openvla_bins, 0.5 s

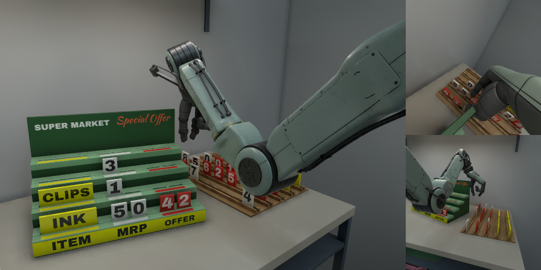R -41 0 979, -22 92 32, 59 -14 80, 10, tips 20 35 149, 21 77 150, 8 53 90, -13 48 80. Base. Camera 416, 3 -96 -27

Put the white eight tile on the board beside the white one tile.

123 139 192 111 169 142 23 128 128 128 128 128 128 128 128 128 128 128 128 128 128 128
